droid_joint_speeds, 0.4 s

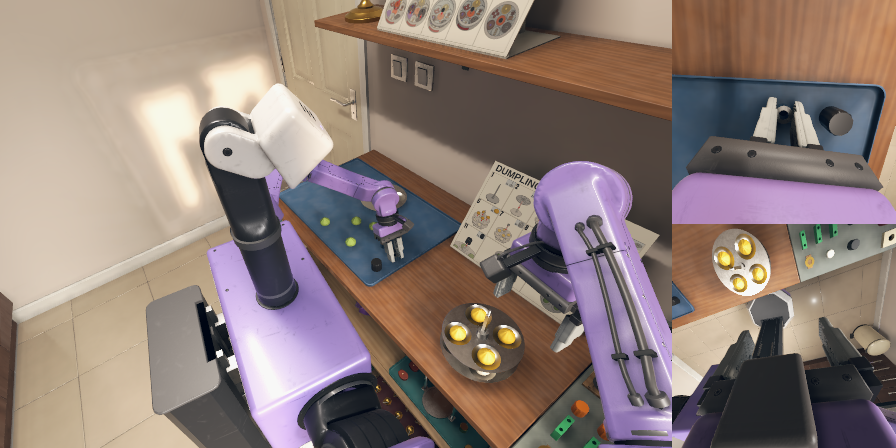R joints 151 54 67 112 0 -130 103, 369 -209 397, 0 0 -100, 0 -100 0, 94. L joints 103 70 54 107 87 66 -79, 459 284 22, 1 -31 -95, -100 -2 0, 22. Torso joints 767. Base. Camera 22 -379 863, 27 71 -66, 90 -43 -10

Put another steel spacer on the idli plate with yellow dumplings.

[0.00, 0.00, 0.00, 0.00, 0.00, 0.00, 0.00, 0.00, 0.18, 0.07, 0.03, 0.09, -0.03, 0.21, -0.01, 1.00, 0.000, 0.000, 0.000, 0.000]
